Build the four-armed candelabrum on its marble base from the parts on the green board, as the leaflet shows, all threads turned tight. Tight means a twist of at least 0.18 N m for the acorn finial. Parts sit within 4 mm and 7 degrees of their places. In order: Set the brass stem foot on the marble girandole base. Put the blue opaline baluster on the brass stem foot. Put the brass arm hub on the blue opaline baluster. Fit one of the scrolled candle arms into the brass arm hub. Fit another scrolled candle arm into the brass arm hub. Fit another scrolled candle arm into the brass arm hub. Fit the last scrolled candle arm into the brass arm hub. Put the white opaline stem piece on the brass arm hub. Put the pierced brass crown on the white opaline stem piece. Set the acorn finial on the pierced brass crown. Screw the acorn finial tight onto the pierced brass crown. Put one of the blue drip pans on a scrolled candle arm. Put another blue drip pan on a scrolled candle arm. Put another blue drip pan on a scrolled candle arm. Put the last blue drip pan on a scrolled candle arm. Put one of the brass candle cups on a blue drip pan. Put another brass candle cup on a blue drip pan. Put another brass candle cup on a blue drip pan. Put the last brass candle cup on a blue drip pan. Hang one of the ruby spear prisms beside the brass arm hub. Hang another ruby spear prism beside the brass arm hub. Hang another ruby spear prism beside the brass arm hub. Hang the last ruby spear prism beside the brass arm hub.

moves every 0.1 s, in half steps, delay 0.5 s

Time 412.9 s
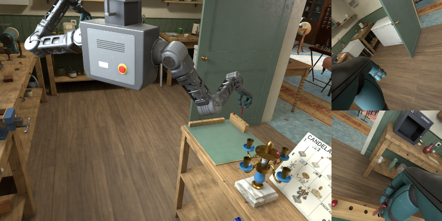C527 R637669607499600501600501505007t515535624i524558626m507557625r490542556e565635531 L375573666499600500457500410096t515512623i521394624m504394625r487393622e326590597

R498462380498504501500
R498462380500506500500
R500462378e463490428
R500462378498504501500
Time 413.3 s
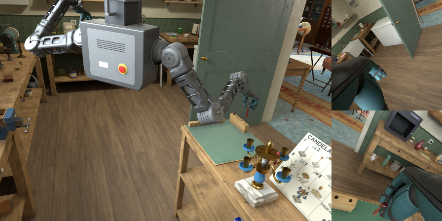C527 R636661582500600501600500502007t515535624i524558626m507557625r490542556e563636510 L375573667499600500457500410096t515512623i521394624m504394625r487393622e326590597

R500460380498504501500
R499462382500506500500
R498460380
R498462380498504501500
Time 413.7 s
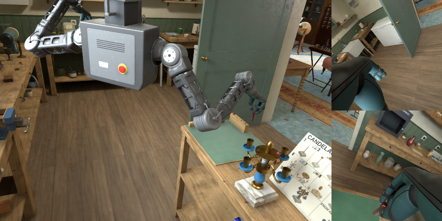C527 R636653557499600501600501498007t515535624i524558626m507557625r490542556e556635493 L375573667499600500457500410096t515512623i521394624m504394625r487393622e326590597

R500462380498504501500e470488462
R500460380498506501500e474486465
R500460378498506501500e475486469
R498462380500506500500e479486474
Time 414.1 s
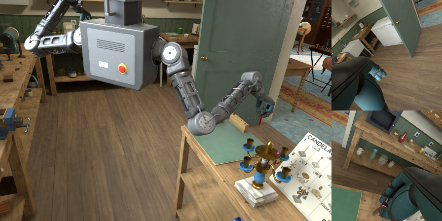C527 R636645531499600501600501495007t515535624i524558626m507557625r490542556e548634481 L375573667499600500457500410096t515512623i521394624m504394625r487393622e326590597

R498462380500504500500e483484474
R500460378500504500500
R500460378498504501500
R496464379498506501500
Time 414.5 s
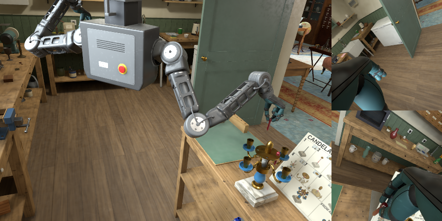C527 R636636506499600501600501492007t515535624i524558626m507557625r490542556e541632474 L375573666499600500457500410096t515512623i521394624m504394625r487393622e326590597

R489468384
R463486399500504500500
R435508420499504498500
R415538458500506500500
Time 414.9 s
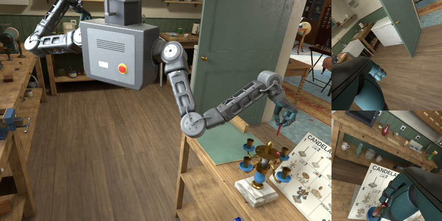C527 R636628481499600501599501489007t515535624i524558626m507557625r490542556e537629469 L375573667499600500457500410096t515512623i521394624m504394625r487393622e326590597

R415554492
R443556507500502500500
R470548505
R493528503t502509497m499497499r499501499
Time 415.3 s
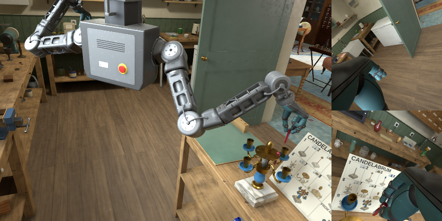C527 R630623458499600501599501486007t515535624i524558626m507557625r490542556e535625464 L375574666499600500457500410096t515512623i521394624m504394625r487393622e326590597

R498510501
hold
R500500500
hold
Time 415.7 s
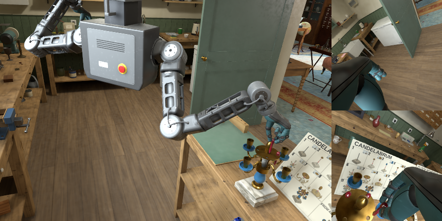C527 R616634456500600501599501484007t515535624i524558626m507557625r490542556e518633468 L375573667499600500457500410096t515512623i521394624m504394625r487393622e326590597

R502502499499500498500
R502504499498500494500
R502508499
R500510500
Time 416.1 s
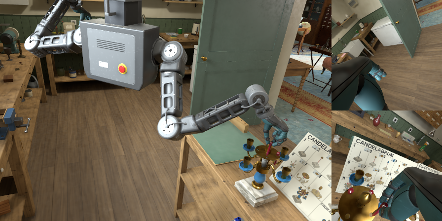C527 R615636456499600501599501484007t515536624i524558626m506557625r489543555e516634470 L375573667499600500457500410096t515512623i521394624m504394625r487393622e326590597

R500510500
R500512500
R500512500
R500510500
R500506500
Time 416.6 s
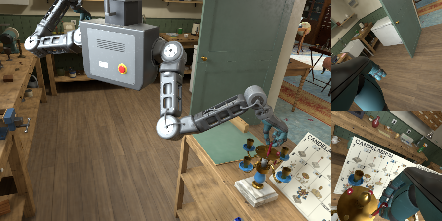C527 R616637456502600500599498484007t515536624i524558626m506557625r489543555e515635471 L375573667499600500457500410096t515512623i521394624m504394625r487393622e326590597

hold
hold
hold
R500518500
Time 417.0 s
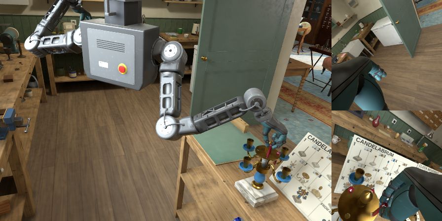C527 R616639456502600500599498484007t515536624i524558626m506557625r489543555e514635471 L375573667499600500457500410096t515512623i521394624m504394625r487393622e326590597

R500536500
R500542500
R500534500
R500526500
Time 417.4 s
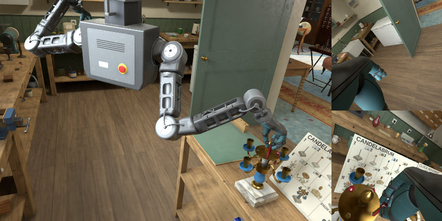C527 R616640456502600500599498484007t515536624i524558626m506557625r489543555e514636472 L375573667499600500457500410096t515512623i521394624m504394625r487393622e326590597

R500522500
R500518500
R500516500
hold
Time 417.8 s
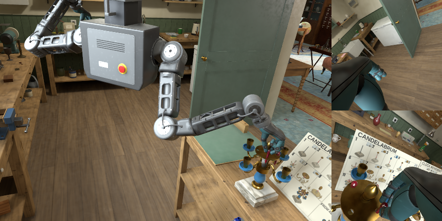C527 R616647456502600500599498484007t515536624i524558626m506557625r489543555e512637474 L375573667499600500457500410096t515512623i521394624m504394625r487393622e326590597

hold
Rt502508498i499493497
hold
Rt501506498i499495498m500498499
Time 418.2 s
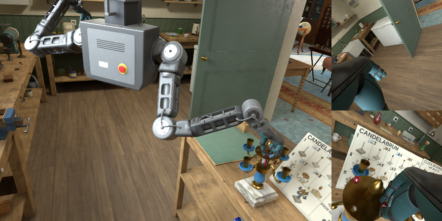C527 R616651456502600500599498484007t515536624i524558626m506557625r489543555e510638475 L375573667499600500457500410096t515512623i521394624m504394625r487393622e326590597

Rt500502499i499499500m500499500
Rt500499500i499502501m500501500
Rt500497500i500504500m500504500
Rt500495500i500505500m500506500
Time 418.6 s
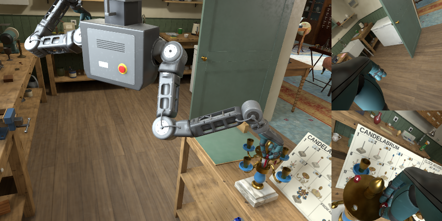C527 R616652456502600500599498484007t515536624i524557626m506557625r489543555e510638476 L375573667499600500457500410096t515512623i521394624m504394625r487393622e326590597

Rt500492500i500509499m500509500r500498504
Rt500495500i500506499m500506500r501497506
Rt500497500r501498508
Rm501501500
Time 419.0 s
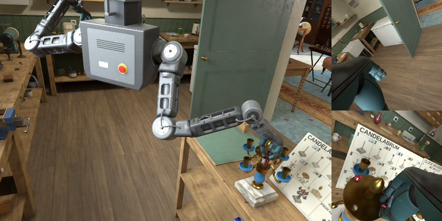C527 R615652456502600500599498484009t515534624i524559626m506558625r489543555e510638476 L375573667499600500457500410096t515512623i521394624m504394625r487393622e326590597

Rr500500504
R500496500i500499500
R500472500r500500502
R503444503
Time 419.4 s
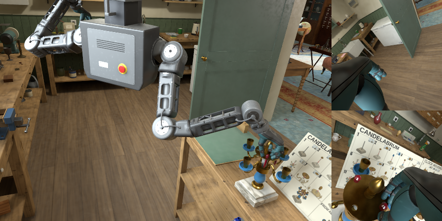C527 R615652456502600500599498484024t515527624i524567625m506566625r490541560e510638476 L375573667499600500457500410096t515512623i521394624m504394625r487393622e326590597

R520422518498496501500
R538416537498492501500
R557422559498486501500
R570434576498482501500
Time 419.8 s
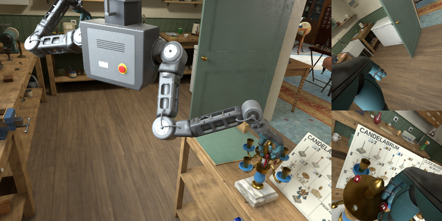C527 R615651456502600500599498484025t515527624i524567625m507567625r490540565e510638476 L375573667499600500457500410096t515512623i521394624m504394625r487393622e326590597

R572442586496480501500
R570446591496480500500
R565448595497480499500e587462496
R563454600498480501500
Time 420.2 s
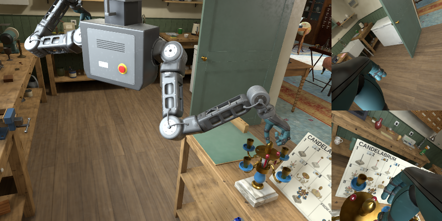C527 R621636461502600499599498488025t515527624i524566625m507567625r490541566e518635471 L375573667499600500457500410096t515512623i521394624m504394625r487393622e326590597

R559470606498482501500
R553492613497482499500
R547518615497482499500
R542536613497482499500e542484520
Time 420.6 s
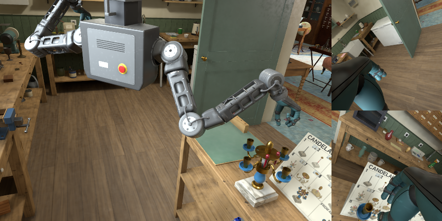C527 R636624479502600497600498502025t515527624i524566625m507567625r490541566e536628468 L375573666499600500457499410096t515512623i521394624m504394625r487393622e326590597

R537548610497480499500e535488518
R530556611497480499500e534492521
R526560610497482499500e534494526
R520558612499482498500e535492529
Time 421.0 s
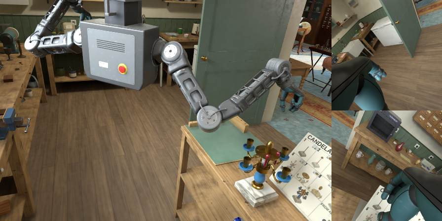C527 R647619501502600495599499515025t515527624i524566625m507567625r490541566e553621470 L375573667499600500457499410096t515512623i521394624m504394625r487393622e326590597

R514558613499482498500
R510558614499482498500
R506558616499482498500
R500556616499482498500
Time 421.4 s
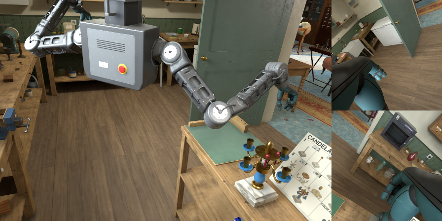C527 R655629524502600493596500529025t515527624i524566625m507567625r490541566e561618474 L375573667499600500457499410096t515512623i521394624m504394625r487393622e326590597

R494556616499484498500
R489556616499484498500
R485556615499482498500
R480554615500482500500
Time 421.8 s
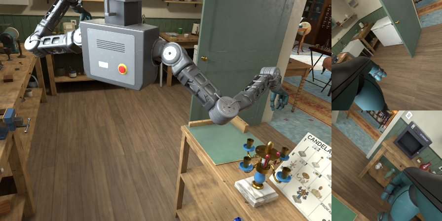C527 R658641548504600491591500541025t515527624i524566625m507567625r490541566e569616481 L375573667499600500457499410096t515512623i521394624m504394625r487393622e326590597

R474554615500484500500
R470554617499484498500
R463554615499482498500
R460552612499482498500
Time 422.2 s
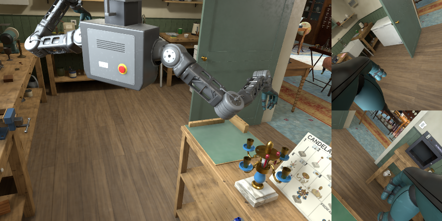C527 R657652572506599490586500551025t515527624i524566625m507567625r490541566e577614491 L375573667499600500457499410096t515512623i521394624m504394625r487393622e326590597

R457550609499484498500
R452550607499484498500
R449548601499484498500
R450544592499486496500
